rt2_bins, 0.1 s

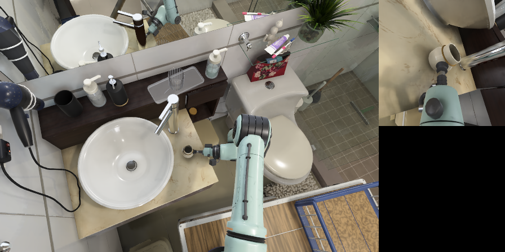R 229 -529 25, 92 -29 -28, 9 -53 85, 0. Camera 375 -238 1070, -14 -37 -92, -97 23 5

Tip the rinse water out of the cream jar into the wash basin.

0 127 128 134 128 128 128 255
